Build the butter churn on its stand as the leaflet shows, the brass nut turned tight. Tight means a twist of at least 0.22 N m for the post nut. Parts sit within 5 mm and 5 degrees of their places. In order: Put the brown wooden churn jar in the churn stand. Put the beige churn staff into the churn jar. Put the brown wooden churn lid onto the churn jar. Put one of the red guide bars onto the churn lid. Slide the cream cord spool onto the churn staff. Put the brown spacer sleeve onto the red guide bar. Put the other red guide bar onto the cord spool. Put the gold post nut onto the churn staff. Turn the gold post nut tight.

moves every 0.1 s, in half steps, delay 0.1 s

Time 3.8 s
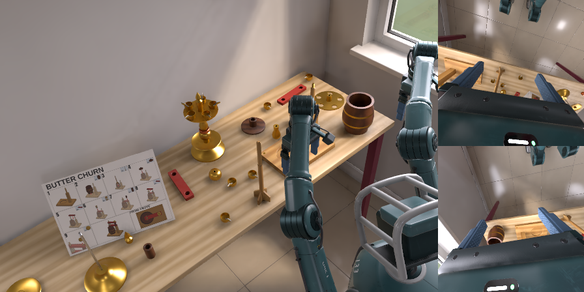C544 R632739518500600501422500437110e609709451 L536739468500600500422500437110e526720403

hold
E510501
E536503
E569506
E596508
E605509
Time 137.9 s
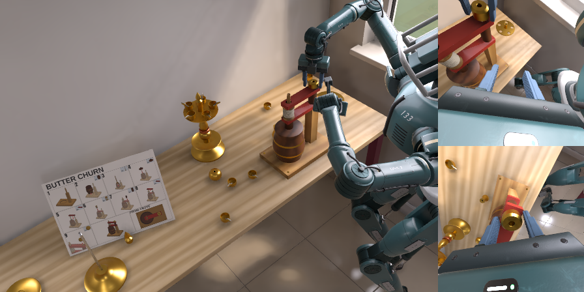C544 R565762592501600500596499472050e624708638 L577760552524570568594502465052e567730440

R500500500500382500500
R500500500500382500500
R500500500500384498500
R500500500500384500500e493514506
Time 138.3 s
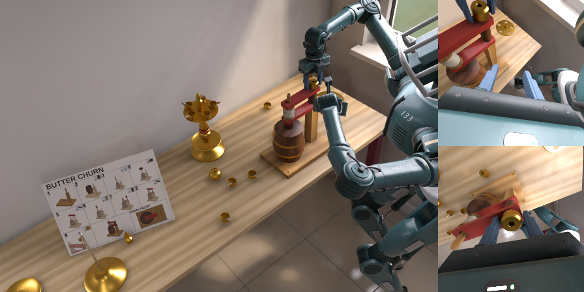C544 R565762592500600500585500553050e622713640 L577760552524570568594502465052e567730440

R500500500500384500500
R500500500500382500500
R500500500500382498500
R500500500500382500500e495512503
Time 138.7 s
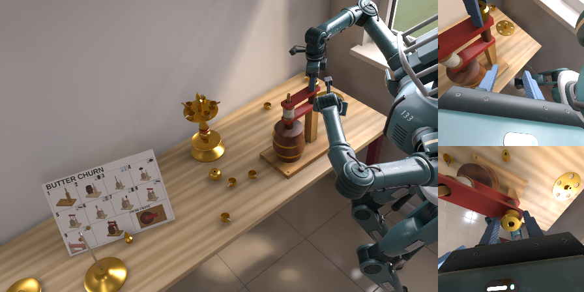C544 R565762592500600500519500598050e620716641 L577760552524570568594502465052e567730440

R500500500500384500500
R500500500500384500500
R500500500500382498500
R500500500500382500500e494512501
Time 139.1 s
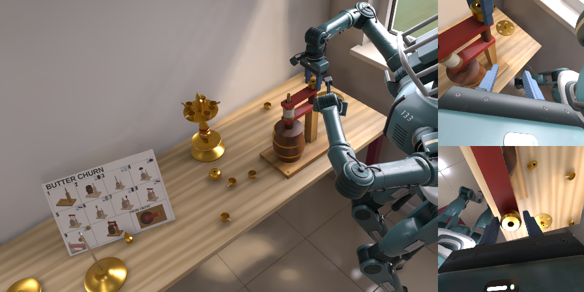C544 R565762592500600500448500586050e619719642 L577760552524570568594502465052e567729440

R500500500500382500500
R500500500500384500500
R500500500500384498500e494510501
R500500500500392500500
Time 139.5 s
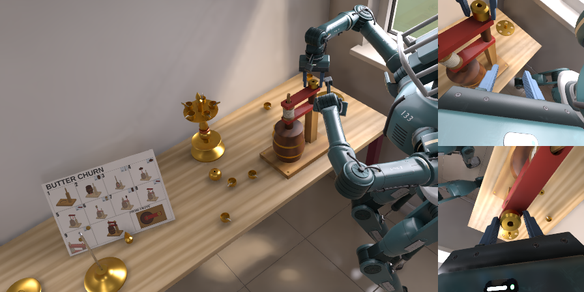C544 R565762592500600500402500518050e618722643 L577760552524570568594502465052e567730440

R500500500500404500500
R500500500500438500500
R500500500500474500500
R500500500500494500500
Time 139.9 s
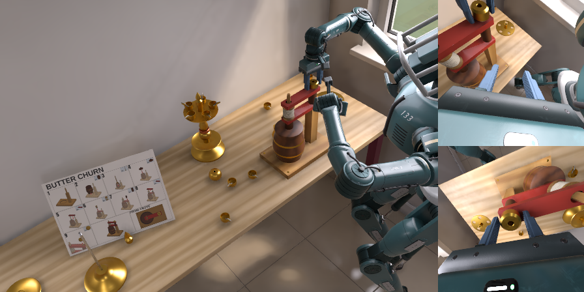C544 R565762592500600500416500446050e617724643 L577760552524570568594502465052e567730440

R500500500500500500460
R500500500500500500460
R500500500500500500460
R500500500500500500490
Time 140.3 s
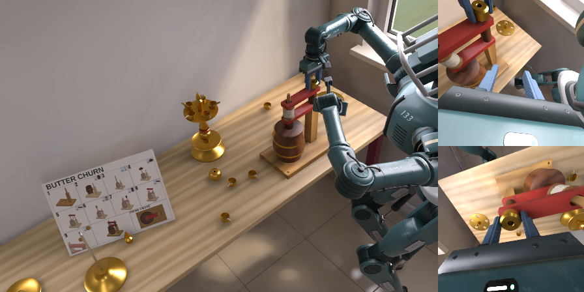C544 R565762592500600500417500444039e617725643 L577760552524570568594502465052e567730440

R500500500500502500490
R500500500500520500490
R500500500500546500500
R500500500500576500500e503486495
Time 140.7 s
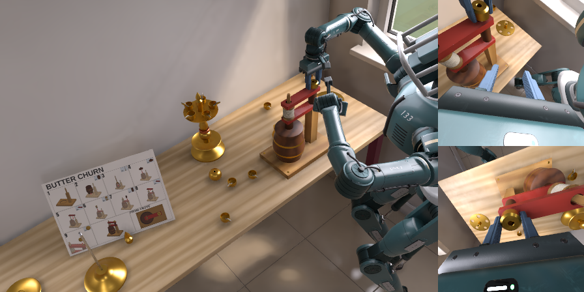C544 R565762592500600500414500448039e617725643 L577760552524570568594502465052e567730440

R500500498500600500500
R498500498500612500500
R498500498500616500500e505484497
R498500498500616500500
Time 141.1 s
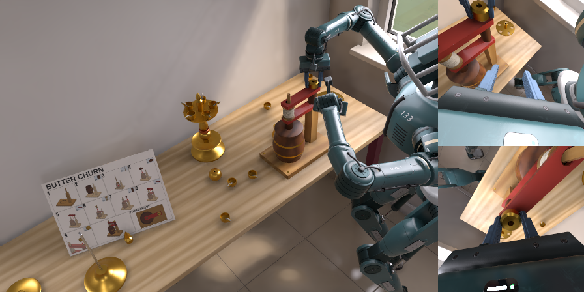C544 R565762592501600500401501510039e618722643 L577760552524570567594502465052e567730440

R498500498500616500500
R498500498500616502500e505484495
R498500498500616502500
R496500499500616502500
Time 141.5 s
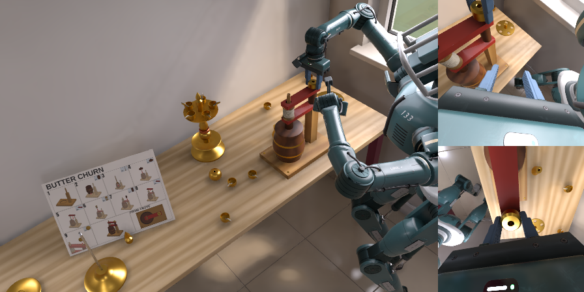C544 R566762592501600500440500580039e619719642 L577760552524570568594502465052e567729440

R496500501500614502500e507482494
R496500501502614502500
R496500501502614502500
R496500501502600502500
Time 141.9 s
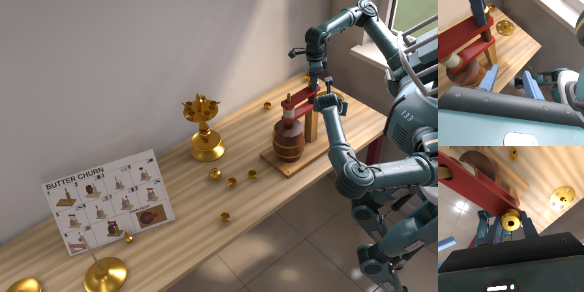C544 R566762592501600500517500598039e621716641 L577760552524570568594502465052e567729440

R496500501502580502500e505484493
R496500501502558502500
R497500503500542500500
R497500503500532500500
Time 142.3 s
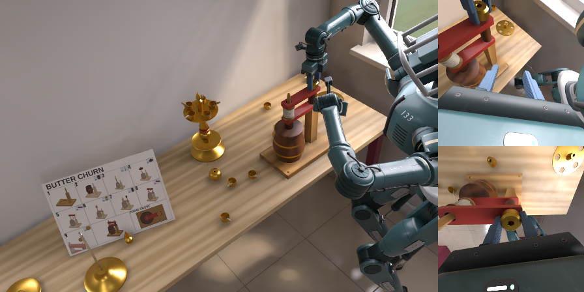C544 R566762592501600500570499572039e622713640 L577760552524570568594502465052e567730440

R497500503500532500500
R497500503502532500500
R497500503502532500500
R497500503502530500500
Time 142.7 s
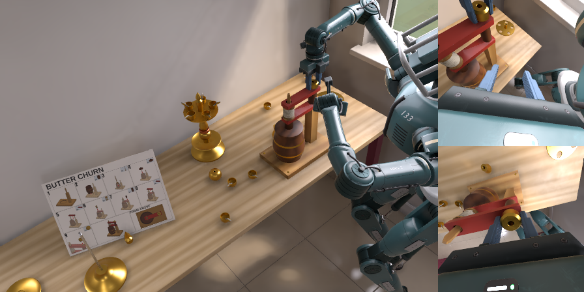C544 R566762591501600500583499556039e622713640 L577760552524570568594502465052e567730440

R497500503502530500500
R497500503502526500500
R497500503502518500500e503490495
R500500500500496500500
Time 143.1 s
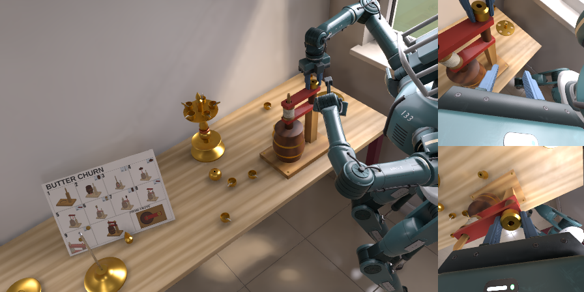C544 R565763591501600500593499538039e622712640 L577760552524570568594502465052e567730440

hold
hold
hold
hold
R500500500500498500511
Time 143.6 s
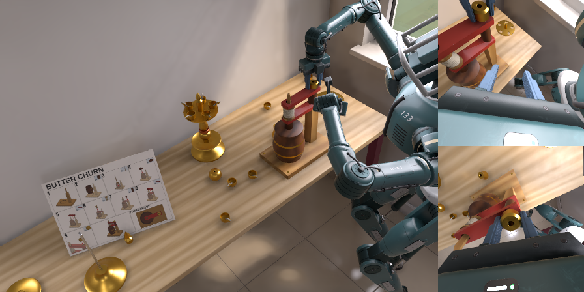C544 R565762591501600500593499537039e623711640 L577760552524570568594502465052e567730440

hold
hold
hold
R500500500500494500500
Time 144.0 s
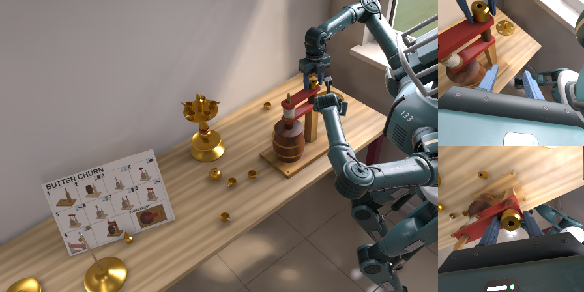C544 R565762591501600500593500538050e623711640 L577760552524570568594502465052e567730440

R500500500500466500500
R500500500500434500500
R500502500500416498500
R498502500500418500500
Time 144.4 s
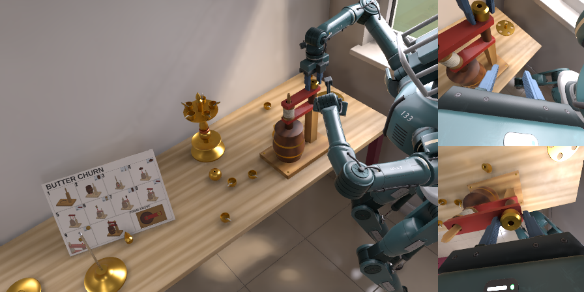C544 R565762591501600500577500564050e622713640 L577760552524570568594502465052e567730440

R498500500500448500500
R500500500500480500500
R500500500500496500500
R500500500500500500460
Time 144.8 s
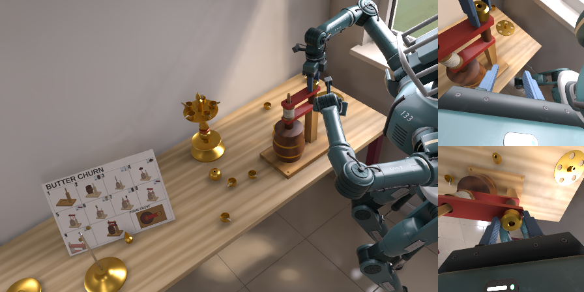C544 R565763591501600500553499585050e621715641 L577760552524570568594502465052e567730440

R500500500500500500460
R500500500500500500460
R500500498500500500461
R500500498500502500500
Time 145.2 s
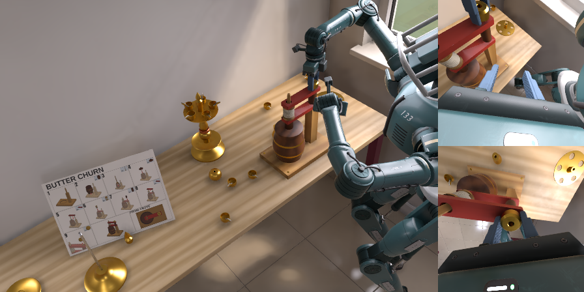C544 R565763592501600500553499585039e621715641 L577760552524570568594502465052e567730440

R500500498500514500500
R500500498500524500500
R500500500500494500500
hold
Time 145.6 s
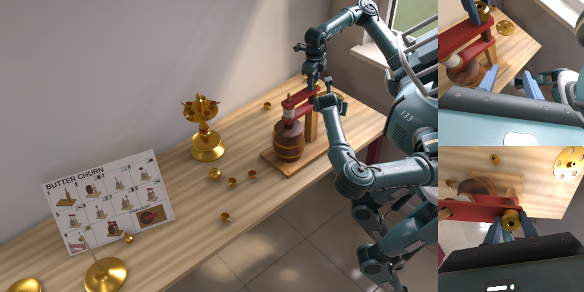C544 R565763592501600500559499581039e621715641 L577760552524570568594502465052e567730440

hold
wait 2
R500500500502500500531
hold
hold
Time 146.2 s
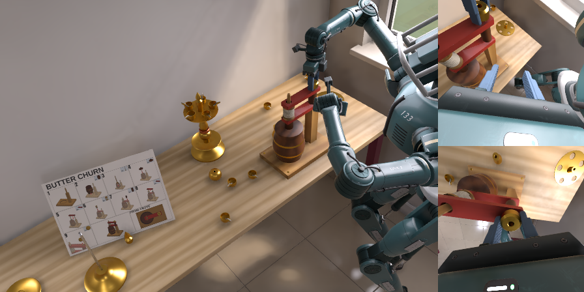C544 R565763592501600500553500585039e621716641 L577760552524570568594502465052e567730440

hold
R500500500
hold
R500488500
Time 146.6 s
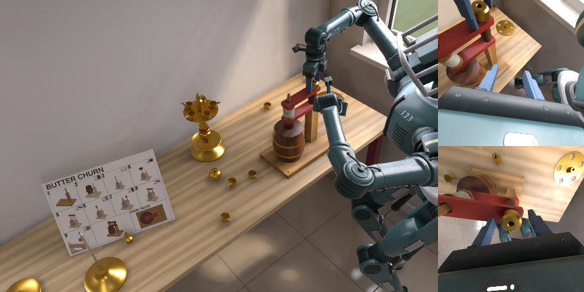C544 R565763592501600501553499585069e621715641 L577760552524570568594502465052e567730440

R502460502
R509432512
R529418537
R547418563
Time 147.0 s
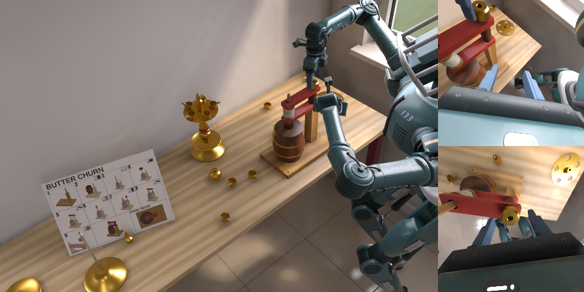C544 R566755592501600501553499585069e622713640 L577760552524570568594502465052e567730440

R561428581e566508530
R561442581e564514529
R552456568e552512521
R538470549e541502511
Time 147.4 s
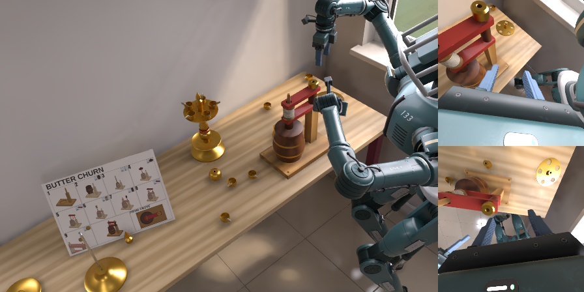C544 R577740607500600500553500585069e634715646 L577760552524570568594502465052e567730440

R518486525e523496503
R506496507e508496500
hold
hold
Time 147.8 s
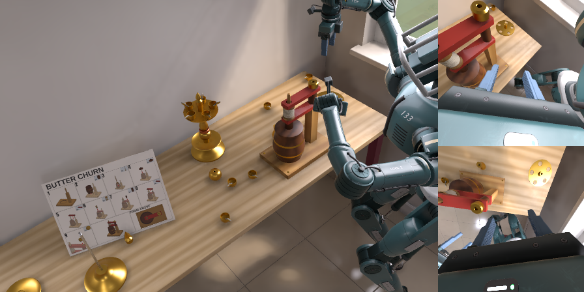C544 R582736613501600500553499585069e639715647 L577760552524570568594502465052e567730440

hold
hold
hold
hold
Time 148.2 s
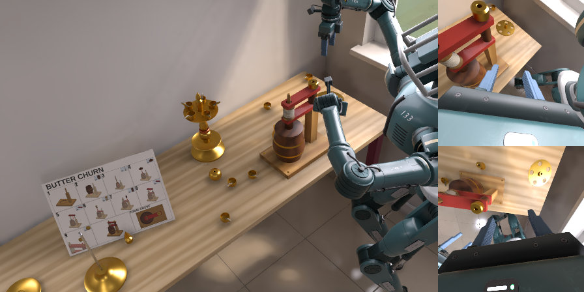C544 R582736613501600500553499585069e639715647 L577760552524570568594502465052e567730440

hold
hold
hold
hold
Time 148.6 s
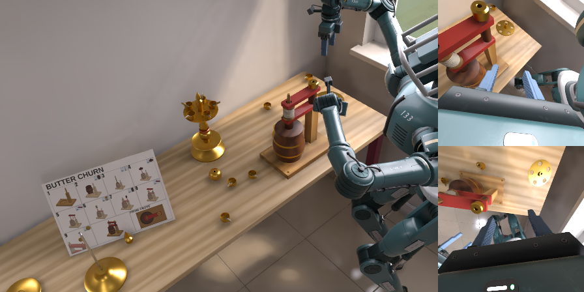C544 R582736613501600500553499585069e639715647 L577760552524570568594502465052e567730440

done
